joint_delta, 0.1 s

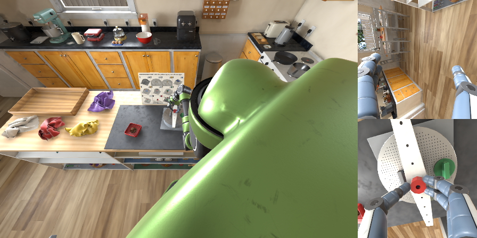R joints 47 15 90 38 -90 113, 467 -537 142, -1 0 -100, -91 -42 1, 22, tips 0 -20 145, 12 18 146, -12 18 146. L joints 30 -17 140 0 -107 0, 408 407 267, 71 41 -57, -49 -28 -82, 126, tips 0 75 145, 12 -74 147, -12 -74 147. Torso joints 768. Base. Head -54 56. Camera 75 -59 922, 33 -45 -83, -81 -59 0

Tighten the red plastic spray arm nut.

R467447571336681841485t500505498i500495499m500494499 B500500500
